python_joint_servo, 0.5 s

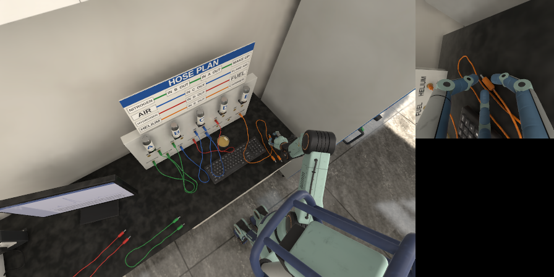R joints 42 41 121 155 40 13, 440 -361 43, 68 -33 -65, -59 29 -76, 28, tips 0 -22 147, 19 11 146, -19 11 147. Torso joints 268. Base. Camera 166 381 1216, 39 -25 -89, -53 -85 1
arm.servo_j([0.736, 0.719, 2.115, 2.704, 0.706, 0.232])
arm.gripper.move(0.028)
arm.move_thumb(0.000, -0.022, 0.147)
arm.move_index(0.019, 0.011, 0.146)
arm.move_middle(-0.019, 0.011, 0.147)
torso.move(0.268)
base.move(0.000, 0.000, 0.000)

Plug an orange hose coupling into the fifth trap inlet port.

arm.servo_j([0.698, 0.803, 1.920, 2.688, 0.603, 0.291])
